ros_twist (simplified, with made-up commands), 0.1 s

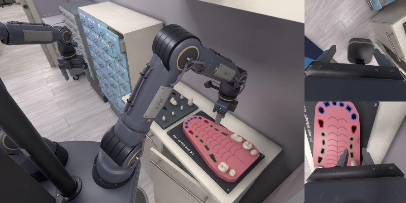R 297 -568 873, 0 0 -100, 84 -55 0, 39. L 456 133 955, 0 0 -100, 0 -100 0, 110. Base. Camera -257 -352 1454, 74 11 -66, 11 -99 -4

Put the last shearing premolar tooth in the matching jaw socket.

right_twist: {linear: {x: 0.160, y: 0.183, z: 0.006}, angular: {x: -0.01, y: 0.01, z: -0.21}}
right_gripper: {position: 0.039}
left_twist: {linear: {x: 0.000, y: 0.000, z: 0.000}, angular: {x: 0.00, y: 0.00, z: 0.00}}
left_gripper: {position: 0.110}
cmd_vel: {linear: {x: 0.000, y: 0.000}, angular: {z: 0.00}}
